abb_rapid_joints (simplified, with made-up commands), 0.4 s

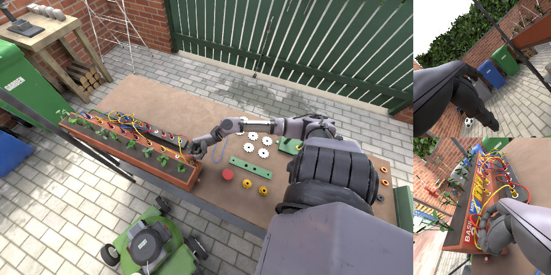R joints -23 54 112 106 -40 24, 369 -276 102, -9 94 -33, 94 -2 -33, 0, tips 15 39 108, 21 53 109, 5 44 63, -12 42 56, -28 40 51. L joints -30 24 129 1 -27 15, 416 322 138, 55 1 -83, -82 16 -54, 96, tips 15 12 123, 26 -105 124, 5 -106 125, -16 -106 122, -40 -102 103. Torso joints 526. Base. Head -63 60. Camera 190 -59 782, 23 -44 -87, -89 -45 0
T_ROB_R: MoveAbsJ [-23.4,53.5,112.4,106.3,-40.1,23.8], v10, fine, tool0;
T_ROB_R: g_MoveTo 0.0;
T_ROB_R: Set_thumb [14.8,39.3,107.7];
T_ROB_R: Set_index [21.4,53.3,109.3];
T_ROB_R: Set_middle [5.0,44.4,62.7];
T_ROB_R: Set_ring [-11.7,42.1,56.1];
T_ROB_R: Set_little [-27.7,40.0,51.2];
T_ROB_L: MoveAbsJ [-30.0,24.1,128.7,1.4,-27.4,14.5], v10, fine, tool0;
T_ROB_L: g_MoveTo 96.0;
T_ROB_L: Set_thumb [15.0,12.0,123.1];
T_ROB_L: Set_index [25.9,-105.4,124.4];
T_ROB_L: Set_middle [5.0,-106.2,125.3];
T_ROB_L: Set_ring [-16.1,-106.3,121.7];
T_ROB_L: Set_little [-39.7,-102.0,103.2];
Set_torso [526.0];
Set_base [0.0,0.0,0.0];
Set_head [-63.0,60.2];

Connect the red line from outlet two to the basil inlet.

T_ROB_R: MoveAbsJ [-23.4,50.1,114.9,99.8,-40.8,27.8], v80, fine, tool0;
T_ROB_R: Set_thumb [16.5,48.4,103.2];
T_ROB_R: Set_index [20.5,45.5,103.7];
T_ROB_R: Set_middle [5.0,44.4,62.6];
T_ROB_R: Set_ring [-11.6,42.1,56.0];
T_ROB_R: Set_little [-27.4,39.6,51.5];
Set_base [0.2,0.0,0.0];
Set_head [-62.9,60.2];
